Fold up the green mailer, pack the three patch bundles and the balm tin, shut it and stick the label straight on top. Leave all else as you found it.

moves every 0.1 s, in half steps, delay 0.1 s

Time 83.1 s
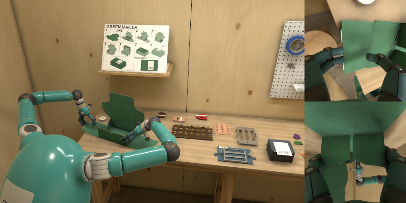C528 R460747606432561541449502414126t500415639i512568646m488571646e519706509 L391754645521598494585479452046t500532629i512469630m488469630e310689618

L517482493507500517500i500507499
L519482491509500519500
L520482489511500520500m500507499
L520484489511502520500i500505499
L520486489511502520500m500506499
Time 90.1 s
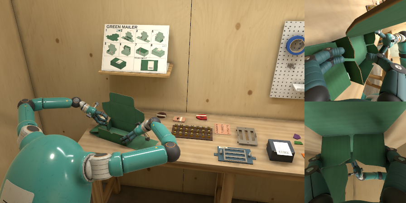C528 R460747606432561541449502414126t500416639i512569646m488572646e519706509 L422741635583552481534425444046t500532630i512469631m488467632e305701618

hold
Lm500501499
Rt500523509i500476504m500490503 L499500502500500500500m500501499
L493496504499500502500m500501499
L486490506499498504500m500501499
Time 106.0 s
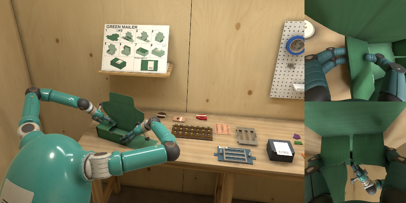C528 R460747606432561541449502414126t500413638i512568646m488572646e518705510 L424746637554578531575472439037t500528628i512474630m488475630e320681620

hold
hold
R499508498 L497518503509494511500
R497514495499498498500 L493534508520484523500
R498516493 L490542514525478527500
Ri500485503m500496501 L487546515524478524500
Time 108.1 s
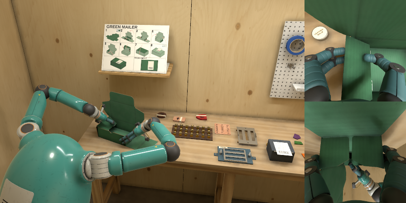C528 R460748606432561541450502413126t500409635i512570646m488574646e518705509 L425745638536575556586496449037t500527627i512472631m488473631e334678621

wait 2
Lm500501500
Lt500501502
Li500501500
Rt500507505i500505499m500501499
Rt500512508i500505500m500501500
Rt500505504i500497501m500498501
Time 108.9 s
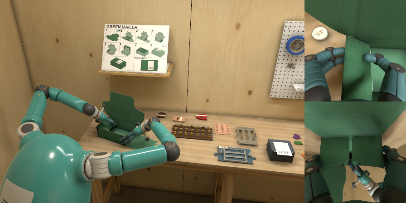C528 R460748606432561541450503414126t500412638i512574646m488575646e518705509 L425745638536575556586497449038t500528628i512472631m488473631e334678621

Rt500507503i500491502m500494502 L498506499498502501500
Rt500511505i500486503m500487504 L498506499494504498500
Rt500517507i500486503m500485504 L498506499489508495500
Ri500486503m500488504 L499504498486512492500
R498502501t500518508i500484503m500488503 L499504498485514489500
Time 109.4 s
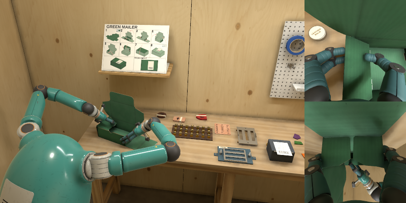C528 R460747606433561541450503414126t500415639i512569647m488570647e519705509 L425746638543577547582488444039t500528629i512472631m488473631e329679621

L499502496483514488500
Rt500515507i500486502m500490502 L499500496483514488500
Rt500512506i500490502m500495501 L501500496483514487500t500501500i500500499m500499499
Rt500509505i500492502m500498501 L501500496483514487500
Rt500507504i500494502m500500501 L501500498486512490500i500501499m500500499
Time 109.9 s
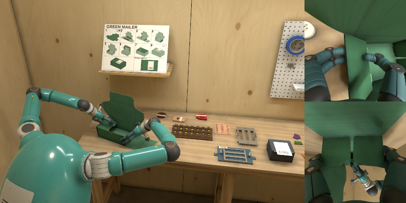C528 R460747606433561541449503414126t500414639i512569646m488571646e519705509 L425746636557577529572470438041t500529629i512471630m488471631e320681620

Rt500506503i500494501
Rt500505502i500495501m500499500 Li500502500
R500500500500500500500 L500500500m500502500
Rt500505503 Li500503500
hold
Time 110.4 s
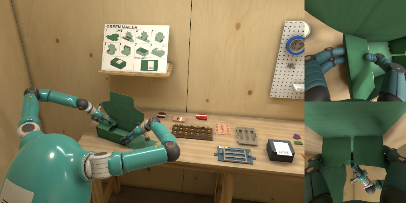C528 R460747606433561542449503414126t500414639i512570646m488572646e519705509 L424746636558577527571468437040t500530629i512472630m488472630e318681619

hold
Lt500500501
Ri500494502m500498501 Li500502501
R498500501 L502500499498500499500t500499501
R495498503 L504498499497502497500t500499500
R495498503498498501500t500506503i500493502m500497501 L503498497492506493500
Ri500492502m500496501 L503500497488510490500
L503500497488510490500i500504500
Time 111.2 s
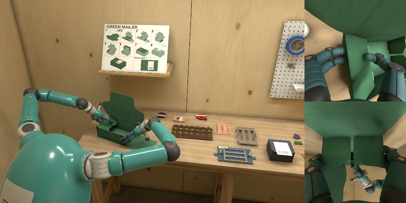C528 R460747606433561541449502414126t500414639i512570646m488572646e519705509 L425745636561576522568463437041t500529630i512471631m488471631e316682619

Rt500507503i500491502 L503500497492508493500i500504499m500502500
Ri500492502m500498501 L504502495495504496500m500503500
Rt500506503i500493502m500499501 L506502495i500505499
Rt500504503i500494502 Li500505499
Ri500495502 Lm500503499
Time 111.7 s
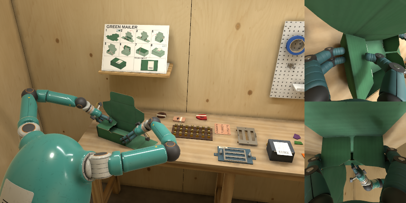C528 R460747606432561541449502414126t500413638i512570646m488572646e519705509 L425745636565574516564458436040t500529630i512471631m488471631e314683619

Rt500504502i500495501
Rt500502501i500498500m500499500
Rt500501500i500501500m500501500 Li500506499
Rt500499500i500502500m500502500
Rt500498499i500502500m500502500
L507500496500504500500
Rt500504503i500502501m500502500 L509500497
Rt500517509i500493502m500498501 L509498497m500503500
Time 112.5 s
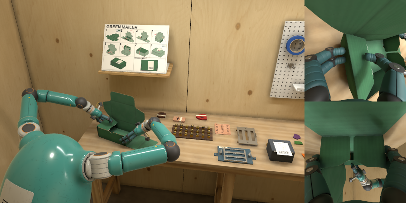C528 R460747606432561541450502414126t500410637i512573646m488579644e518705509 L425745636565575515564458435040t500529630i512471631m488472630e315683619

Rt500522511i500488503m500492503 L510498495499502502500i500506499
Rt500516509i500489503m500490504 L510498495i500506499
Ri500488503 L510498495500504500500i500506498
Ri500487504m500491504 Lm500503499
Rt500515507
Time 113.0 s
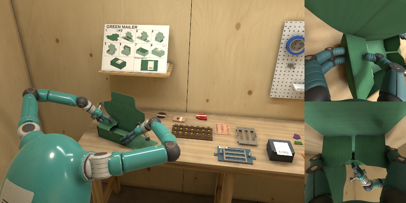C528 R461747606433561542448502415126t500415640i512573646m488577645e519705509 L426745636564576515564459435040t500529630i512471631m488472631e316683619

Li500507498
Rt500517508i500485504m500490504
Rt500514507i500486504
Rt500506503i500494502m500496502
R494502500t500499500i500501500m500501500 Li500508498
Rt500499499m500501499
R496500501t500501500i500501500 L507498496
R496500501m500499500
Lm500503500
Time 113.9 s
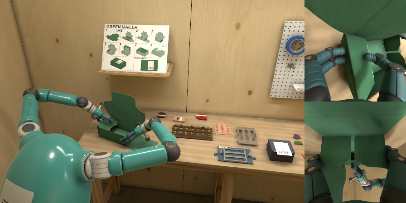C528 R461747605432561541449502414126t500411637i512575645m488580643e519705509 L426745636564575515563459435039t500529630i512472630m488473630e316683619

Rt500506504i500503499m500501500
Rt500511506i500493503m500498501
Rt500510506m500496502 Li500507498
Rt500503501i500497501m500497501 L503498497m500502500
R493500502t500497498i500502499m500501499 L501500498500500500500
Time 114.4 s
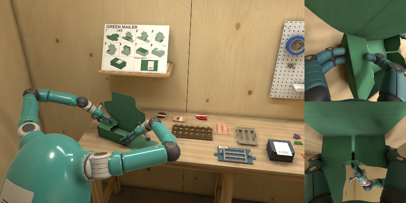C528 R461747605433561542449502414126t500414639i512574646m488579643e519705508 L426745636564575514563459435039t500529630i512472630m488473630e316683619

Rm500502499 L499500502m500501500
R497500503t500498499 L497500503
hold
L500500500i500505498m500499500
Lt500500499i500504498m500498500
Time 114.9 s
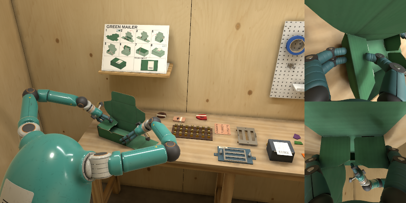C528 R461747606432561541450502414126t500409636i512576645m488583641e518705509 L425745637564575515564459435039t500530630i512474630m488473631e316683619

Rt500502501m500498501
Li500503499
R499500502t500504502i500504498m500499501
R499500504t500506504i500493503m500497502 Lt500499500i500502500
R501500504t500507504i500491503m500494502
Rt500505503m500493503 L503500497i500502499
R499500502i500494502 L506500495500502500500i500502499
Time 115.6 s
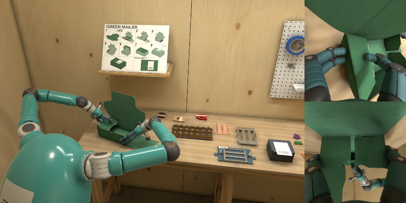C528 R461747606432561541450502414126t500413638i512573646m488580642e518705510 L425745637564575515564459435039t500529629i512473630m488472631e316683619

Rt500505503i500494502m500498501 L508498494500504500500
Rt500506503i500493502 L510498495500504500500
Rt500507504i500492503m500498501 L512500493501504498500
Rt500504503i500493503m500499501 L511500493501504498500
Rt500502501i500495502m500501500 L509500492i500506499
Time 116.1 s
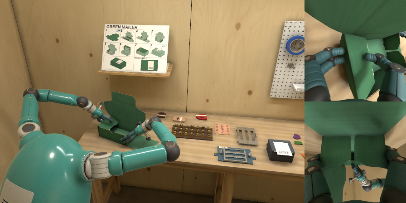C528 R462747606432561541449502414126t500414638i512573646m488578643e518705509 L427745636564575514562459433042t500529629i512469630m488471631e317683620

Rt500502501i500496502 L508500494i500507499m500502500
Rt500502501i500496501m500501499 Li500508499m500503500
Rt500501501i500498501m500501499
Li500509499
Li500509499m500503499
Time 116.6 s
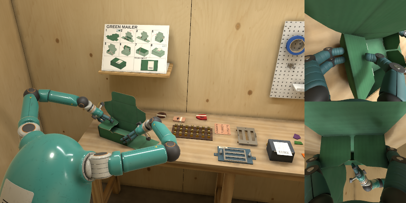C528 R462747606433561541449502414126t500411637i512573646m488581642e518705509 L427745636564575513562459433042t500529629i512469630m488471631e317683620

Rt500504502m500499501 Li500510499m500503499
Rt500505503i500496501m500497502 Lm500503499
Rt500507504i500494502m500495503 Lm500503499
L504500493i500510498
L500500492500500500500
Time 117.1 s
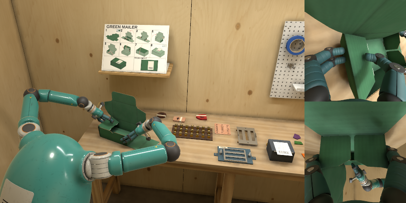C528 R462747606432561541449502414126t500412637i512573646m488580643e519705509 L427745636564575513562459433040t500529629i512470631m488472631e317683620

Rm500498501 L497500491i500510498
L492500491i500510498
L494500494
Ri500494502 L499500498m500499500
Rt500503502m500498501 L501500498i500509497
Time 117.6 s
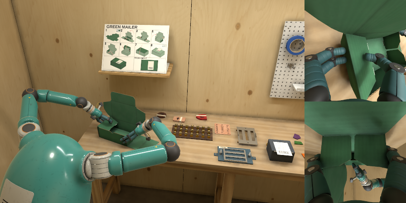C528 R461747606432561540450502413126t500414638i512573646m488581643e518705510 L425745635564575514562459434038t500529629i512472631m488474630e315683619

Rt500501501i500495502
Ri500496501m500499500 Li500508497
Rt500501501i500497501
Rt500501501m500500501
Ri500497501m500501500 L503502497501498502500i500507497
Ri500498501 L504502499505496506500
Rt500502501 L506504500509492511500
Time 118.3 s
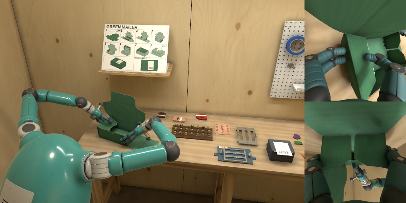C528 R461747606432561540450502413126t500411638i512574646m488583642e518705510 L425745635563576515564460434039t500529629i512473631m488473630e316683619

L506504500510488514500i500506497e530486505
L506504500512486514500t500500501
L505506504514486515500
L503506505510488514500i500502499
L503504503507492511500i500501500
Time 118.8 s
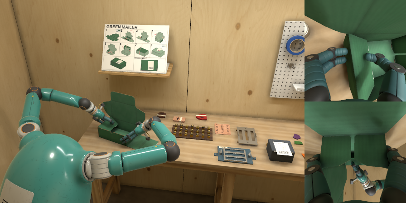C528 R461747606432561541450502413126t500412637i512574646m488583642e518705510 L426746636551581530575475438037t500530630i512477628m488473630e324680621

R505500497 L501502502505496506500i500499501
R512498495 Li500498501
R522496488 L500502500t500499499i500497501
R533494481 Li500497501
R538494478 Li500497501
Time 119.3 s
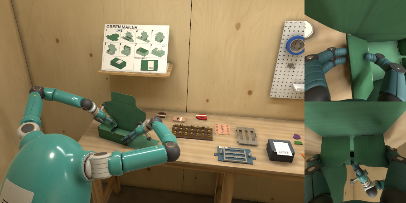C528 R464746605432561541450502413126t500412637i512573646m488583642e519705507 L426747636548581533577479440038t500529630i512475629m488473630e326680621

R538494478
R529496482t500505503i500509496
R518498489t500505503i500509496m500499500
R507498496
R502498499
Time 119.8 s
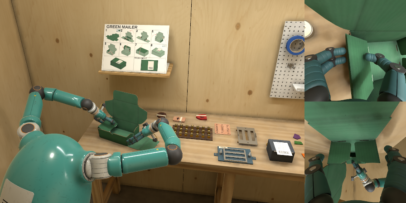C528 R472745600432561540450502413126t500417641i512580643m488581642e520704502 L426747636548581533577479440039t500529629i512473630m488473630e326680621

hold
L500500500
hold
L499500502
R500500500
hold
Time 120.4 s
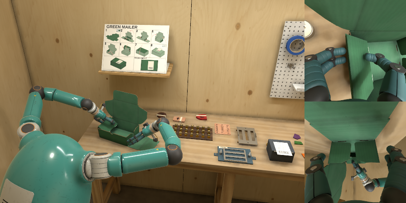C528 R472745600432561540450502413126t500418641i512581643m488581642e520704502 L426747636548582533577480440039t500529629i512473630m488473630e326680621

hold
R501502504t500491494i500509494m500509494
R499504510498498499500t500488492i500512492m500512492
R492506520498494501500 Lt500499501
R482506526498494501500t500495496i500506496
R472506525
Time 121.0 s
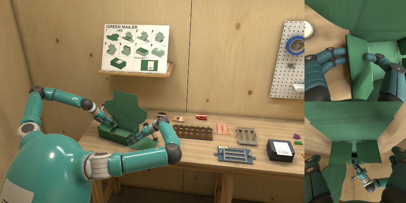C528 R470746604431561537453500412126t500407634i512592635m488592635e519706507 L426747636548582533577480440039t500529630i512473630m488473630e326680621

R466506521i500501499 Lt500499500
R473504515
R483502509
hold
hold
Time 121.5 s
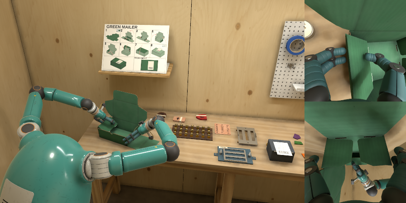C528 R464747607431562537453500412126t500406633i512593634m488593634e518707512 L426747636548582533577479440039t500529630i512473630m488473630e326680621

R500500500
hold
Rt500505504i500496503m500496503
Rm500495503 Lt500500499
Rt500505504m500496503
Rt500506504i500494504m500499500
